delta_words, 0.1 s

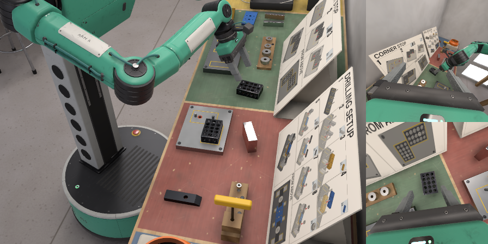R 141 806 1068, 39 90 -20, -46 0 -89, 73. L 234 554 1343, 13 33 -93, -99 -3 -14, 110. Base. Camera 886, -5 69 72, 100 7 0

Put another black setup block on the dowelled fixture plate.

R right 2 down 10 near 1 tipaway 0 L near 1 tipaway 0 B500500500
